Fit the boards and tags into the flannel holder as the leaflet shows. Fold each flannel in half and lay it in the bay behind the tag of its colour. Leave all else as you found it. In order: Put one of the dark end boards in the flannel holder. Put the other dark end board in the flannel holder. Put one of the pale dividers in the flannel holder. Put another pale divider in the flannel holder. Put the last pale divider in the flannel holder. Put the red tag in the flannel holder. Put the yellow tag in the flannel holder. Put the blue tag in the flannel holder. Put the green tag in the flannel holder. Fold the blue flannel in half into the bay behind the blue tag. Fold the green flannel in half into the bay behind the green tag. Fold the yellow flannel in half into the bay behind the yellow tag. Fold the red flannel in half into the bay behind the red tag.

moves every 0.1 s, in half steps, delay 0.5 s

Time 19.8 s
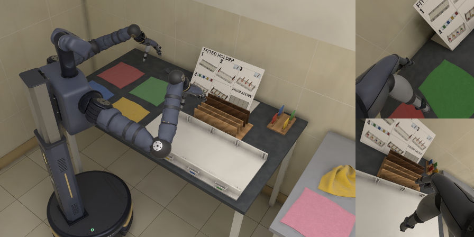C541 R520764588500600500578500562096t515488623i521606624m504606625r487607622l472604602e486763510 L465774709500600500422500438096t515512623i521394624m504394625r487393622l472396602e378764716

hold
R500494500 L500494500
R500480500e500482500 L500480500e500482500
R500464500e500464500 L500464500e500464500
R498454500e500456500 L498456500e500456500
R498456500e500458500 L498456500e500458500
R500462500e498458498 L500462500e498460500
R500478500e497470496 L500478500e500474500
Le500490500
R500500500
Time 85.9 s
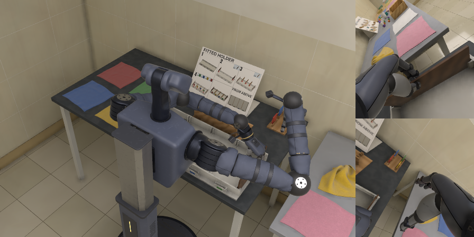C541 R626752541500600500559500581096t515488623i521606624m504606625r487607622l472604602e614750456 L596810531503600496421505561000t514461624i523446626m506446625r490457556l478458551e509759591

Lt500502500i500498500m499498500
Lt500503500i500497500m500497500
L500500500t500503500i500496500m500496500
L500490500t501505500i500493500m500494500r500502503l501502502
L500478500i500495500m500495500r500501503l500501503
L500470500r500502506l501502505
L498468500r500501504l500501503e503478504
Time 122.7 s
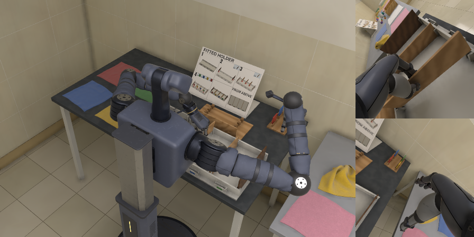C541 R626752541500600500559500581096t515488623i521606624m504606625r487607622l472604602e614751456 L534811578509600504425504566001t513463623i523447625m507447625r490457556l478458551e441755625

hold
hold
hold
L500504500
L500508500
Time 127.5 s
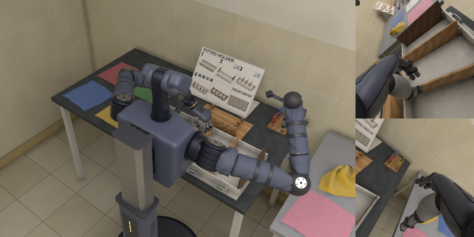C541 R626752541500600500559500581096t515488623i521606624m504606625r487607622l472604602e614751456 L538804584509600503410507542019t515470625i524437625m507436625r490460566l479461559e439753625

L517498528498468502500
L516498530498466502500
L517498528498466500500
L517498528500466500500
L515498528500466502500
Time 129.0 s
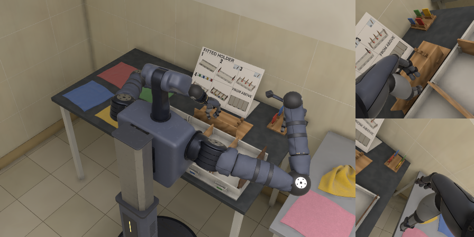C541 R626752541500600500559500581096t515488623i521606624m504606625r487607622l472604602e614751456 L552803609502600502416502445019t515470625i524437625m507436625r490460566l479461559e454757624

L510516515500480502500
L505528509500488500500
L501532504e504510497
L500530502
L500524500500500500500
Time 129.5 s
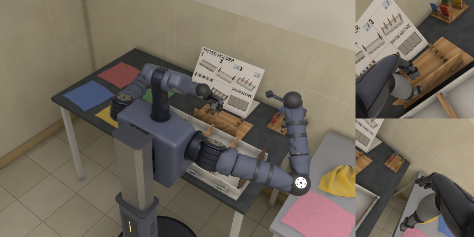C541 R626752541500600500559500581096t515488623i521606624m504606625r487607622l472604602e614751456 L556802617500600501436501423019t515470625i524437625m507436625r490460566l479461559e463758622

L500524500
L500522500
L498522500
L498520500
L500516500
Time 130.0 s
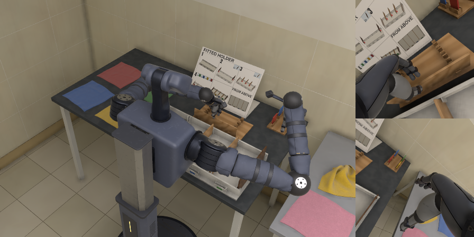C541 R626752541500600500559500581096t515488623i521606624m504606625r487607622l472604602e614751456 L557810618500600500441500419019t515470625i524437625m507436625r490460566l479461559e464761621

hold
L500502500
hold
hold
Lt500494500i500504501m500505500
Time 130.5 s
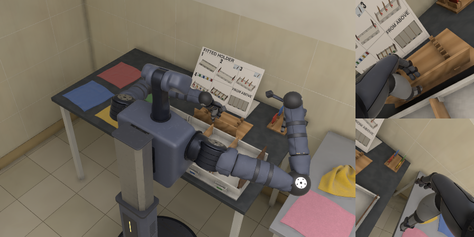C541 R626752541500600500559500581096t515488623i521606624m504606625r487607622l472604602e614751456 L557816618500600500441500419019t515470625i524437625m507436625r490460566l479461559e464764620

hold
Lt500494500i500505500m500505500
Lt500494500i500507500m500505500
Lt500494500i500507500m500505500
Lt500494500i500507500m500506500
Lt501491497i499505498m499503498
Lt502479491i497509495m499507495r500500497l500500498
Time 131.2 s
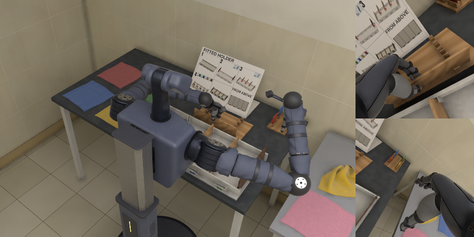C541 R626752541500600500559500581096t515488623i521606624m504606625r487607622l472604602e614751456 L557816618500600500441500419010t515465625i524440626m507441625r490460566l479461559e464764620

L500502500t504470486i496514493m499511493l501500497
Lt504470486i496515493m499513493r500500497
Li496516493r500500497l501499498
Ll501500498
Lr500500497l500500498
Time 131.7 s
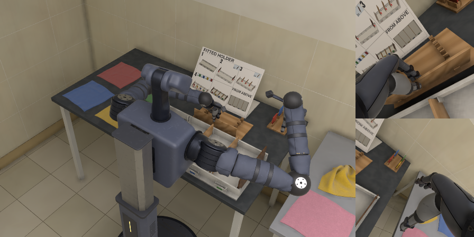C541 R626752541500600500559500581096t515488623i521606624m504606625r487607622l472604602e614751456 L557816618500600500441500419002t515462625i525445627m506445626r490460566l479461559e464764620

hold
Lr500499497l500500498
hold
Lr500499498l500499498
L500496500
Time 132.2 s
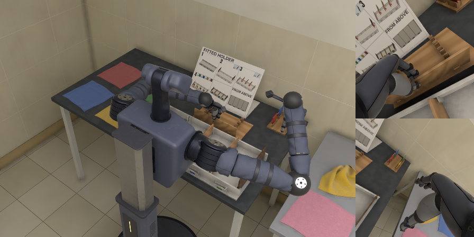C541 R626752541500600500559500581096t515488623i521606624m504606625r487607622l472604602e614751456 L557816618500600500441500419000t515460624i523445626m507445625r490460560l479460554e464764620

L500488500
L500478500r500499499l500499499
L498474500
L498472500
L500468500r499499499
L500462500e501476506
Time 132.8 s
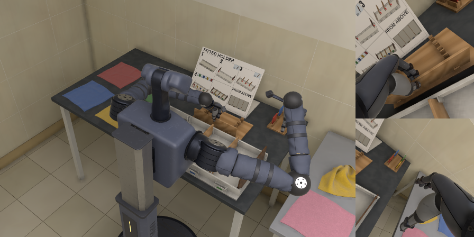C541 R626752541500600500559500581096t515488623i521606624m504606625r487607622l472604602e614751456 L557816618500600500441500419000t514460624i523445626m507445625r490459557l478459552e464764620

L500450500e503470506
L498442500500502500500e501472506
L492444497500506500500e495472507
L485454494500512500500
L475474491500520500500
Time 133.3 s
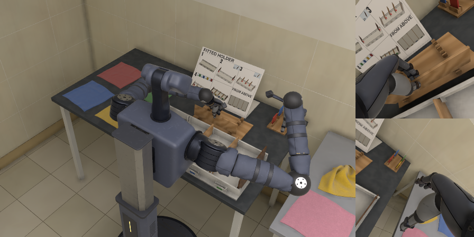C541 R626752541500600500559500581096t515488623i521606624m504606625r487607622l472604602e614751456 L557808618500600500441500419000t514460624i523445626m507445625r490458556l478458551e464760622

L465494490498528500500
L461500489498530500500
L461500489500530500500
L463500487500530498500
L463500487498530498500
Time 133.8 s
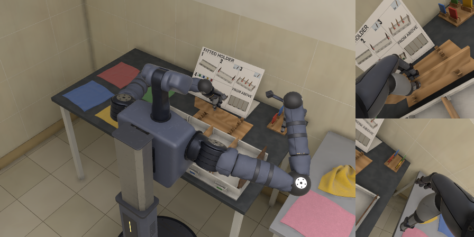C541 R626752541500600500559500581096t515488623i521606624m504606625r487607622l472604602e614751456 L555794617501600501435501424000t514460624i523445626m507445625r490458556l478458551e460753624

L463500487498530500500
L463500487500530500500
L463500487500530500500e450490498
L463500489498530500500e450490496
L463500489498532498500e446492493
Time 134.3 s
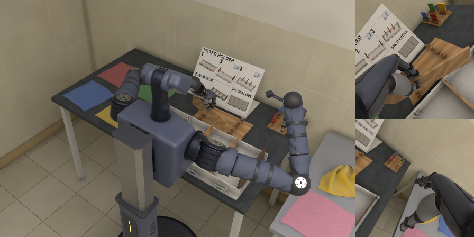C541 R626752541500600500559500581096t515488623i521606624m504606625r487607622l472604602e614751456 L545794614501600500418501443000t514460624i523445626m507445625r490458556l478458551e447754625

L463500487500532498500
L461500487500530500500
L463500489500530500500
L463500489498530500500
L463500489498530500500
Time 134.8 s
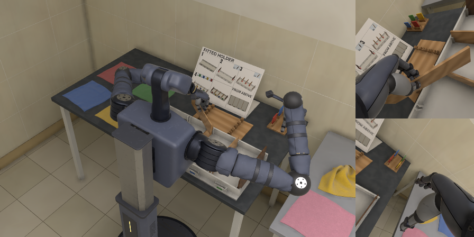C541 R626752541500600500559500581096t515488623i521606624m504606625r487607622l472604602e614751456 L534794611502600499404502472000t514460624i523445626m507445625r490458556l478458551e430752624

L463500487500530498500
L463500487500530498500
L463500487500530500500
L463500489498530500500
L463502489498530500500
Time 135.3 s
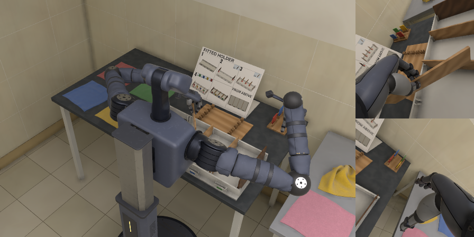C541 R626752541500600500559500581096t515488623i521606624m504606625r487607622l472604602e614751456 L524795608502600498400502501000t514460624i523445626m507445625r490458556l478458551e419750622

L463504489500530500500
L463510487500530500500
L465516488500530500500
L471516490500526500500
L475516493500520500500
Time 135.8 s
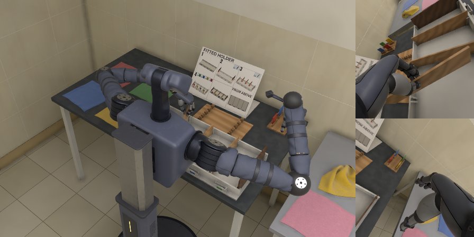C541 R626752541500600500559500581096t515488623i521606624m504606625r487607622l472604602e614751456 L513795604503600497405504530000t514460624i523445626m507444625r490458556l478458551e410750618

L481518494498516500500
L486520496498512500500
L492520499500506500500
L496518500
hold
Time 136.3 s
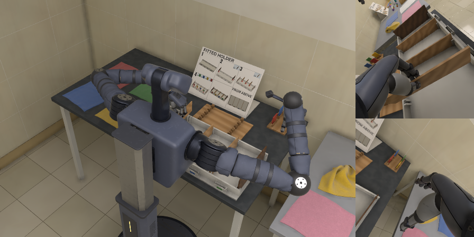C541 R626752541500600500559500581096t515488623i521606624m504606625r487607622l472604602e614751456 L505798601503600497415504553000t514460624i523445626m507445625r489458556l478458551e406750616

hold
hold
L500502500502500502500
hold
L500504500502498502500e502494502
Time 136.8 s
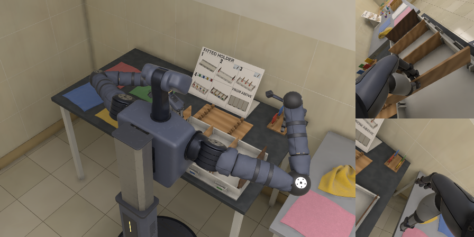C541 R626752541500600500559500581096t515488623i521606624m504606625r487607622l472604602e614751456 L502803600503600496420505560000t514460624i523445626m507444625r489458556l478458551e404752615

L500504500e502492502
L500504500502498502500
L498506500502498502500
L498508500
L500510500
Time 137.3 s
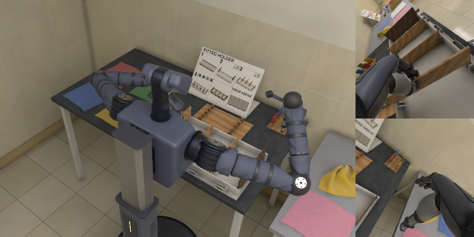C541 R626752541500600500559500581096t515488623i521606624m504606625r487607622l472604602e614751456 L501804601502600497420503560000t514460624i523445626m507444625r490458556l478458551e405752615

L500512500
L500510500
hold
L500500500
hold
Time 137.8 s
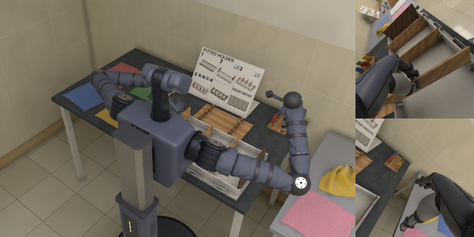C541 R626752541500600500559500581096t515488623i521606624m504606625r487607622l472604602e614751456 L501806601500600498419501559000t514460624i523445626m507444625r490458556l478458551e405752616

hold
L500508500
L500516500
L500520498
L500520498t503472487i497515494r500499500
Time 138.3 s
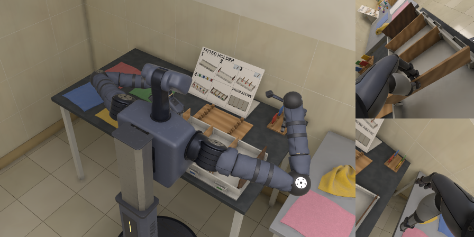C541 R626752541500600500559500581096t515488623i521606624m504606625r487607622l472604602e614751456 L501808601500600498419501559000t514460624i523445626m507445625r490458556l478458551e405752615

L500520500
L500518500
L498514500
L498510500
L500508500
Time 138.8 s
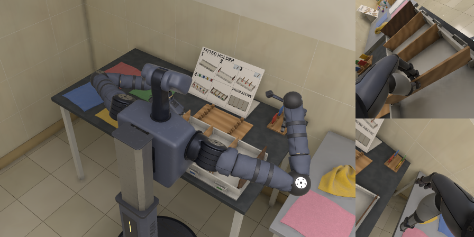C541 R626752541500600500559500581096t515488623i521606624m504606625r487607622l472604602e614751456 L501812601500600498419501559000t514460624i523445626m507445625r490457556l478458551e405754615

L500506500
L500506500
L500510500
hold
hold
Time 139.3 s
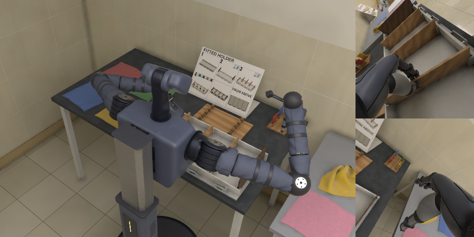C541 R626752541500600500559500581096t515488623i521606624m504606625r487607622l472604602e614751456 L501816601500600498419501559000t514460624i523445626m507445625r490457556l478458551e406755615

hold
L500506502t502485494i499507497m499507497
L498502502t499500500i500501500m500501500
Lt500501500i500499500m500499500
L500502500t500502500i499497500m500497500
Lt500503500i500496500m500496500
Lt500508500i500492500m500492500r500501502l500501501
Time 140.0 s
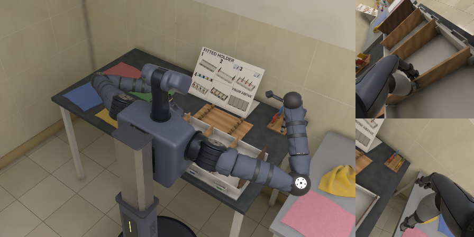C541 R626752541500600500559500581096t515488623i521606624m504606625r487607622l472604602e614751456 L501816601501600499419502559000t514460624i523445626m507445625r490457556l478458551e406755615

Lt501511499i500490499m500490500r500500504l500500503
Li500493499m500494500r500501504l500501503
Ll501502506
Lt500501500r500503504
L500492500r500502504l500500503
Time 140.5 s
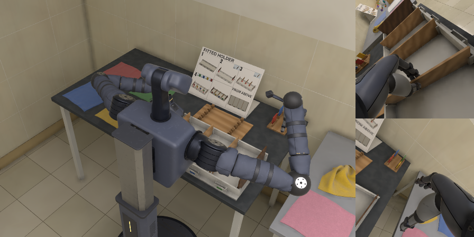C541 R626752541500600500559500581096t515488623i521606624m504606625r487607622l472604602e614751456 L501816601500600498419501559008t514464625i523441626m506441625r490457556l478458551e406755615

L500478500r500501504l501500502
L500462500
L500452500r500500502
L498450500
L500448500
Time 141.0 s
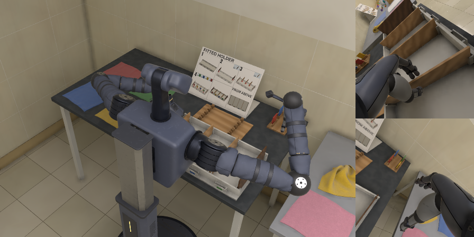C541 R626752541500600500559500581096t515488623i521606624m504606625r487607622l472604602e614751456 L501816601500600498419501559026t515474624i523433625m506433625r490459561l478461557e406755615

L498448502500500500500
L496448503
L486456516
L470468532
L455478551
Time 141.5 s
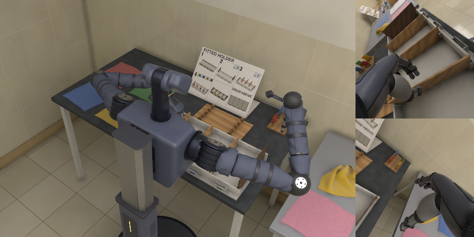C541 R626752541500600500559500581096t515488623i521606624m504606625r487607622l472604602e614751456 L501804601501600499419501559026t515473624i523432625m506433625r490460566l479461559e405751615

L444486564
L439490569e465480477
L437492569502502502500
L437490571
L439490571
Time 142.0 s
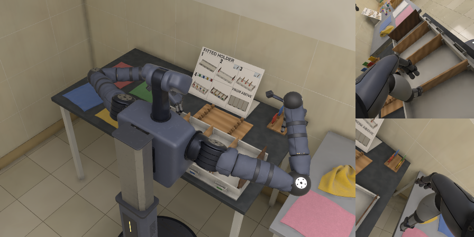C541 R626752541500600500559500581096t515488623i521606624m504606625r487607622l472604602e614751456 L498793605501600499419501559026t515473624i523432625m506433625r490460566l479461559e401748614

L439490569
L437490569
L437492569
L439490569
L443490565502502500500
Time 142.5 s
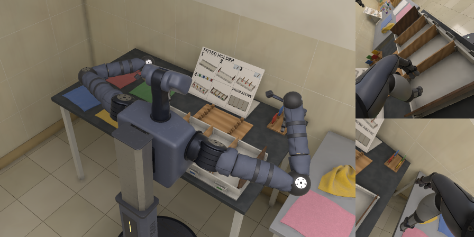C541 R626752541500600500559500581096t515488623i521606624m504606625r487607622l472604602e614751456 L481790623501600499420501559026t515473624i523432625m506433625r490460566l479461559e392744608

L451492556
L463494542
L476496529
L486498516
hold
